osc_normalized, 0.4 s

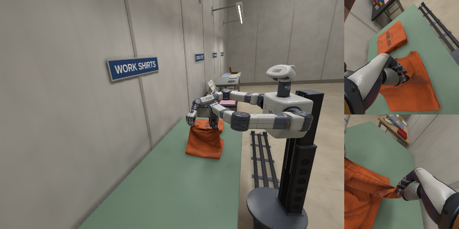R 676 -201 213, 9 15 -98, 50 85 17, 0, tips 18 39 125, 23 53 126, 7 49 126, -13 47 122, -28 49 109. L 481 -118 214, 1 13 -99, 11 98 14, 0, tips 15 -37 125, 23 -52 126, 3 -51 127, -13 -47 122, -28 -49 109. Base. Camera 673 1112 795, 13 -94 -33, -99 -9 -11

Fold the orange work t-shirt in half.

[0.000, 0.000, 0.000, 0.000, 0.000, 0.000, 1.00, 0.000, 0.000, 0.000, 0.000, 0.000, 0.000, 0.000, 0.000, 0.000, 0.000, 0.000, 0.000, 0.000, 0.000, 0.000, 0.000, 0.000, 0.000, 0.000, 0.000, 0.000, 1.00, 0.000, 0.000, 0.000, 0.000, 0.000, 0.000, 0.000, 0.000, 0.000, 0.000, 0.000, 0.000, 0.000, 0.000, 0.000, -0.001, -0.002, 0.000]
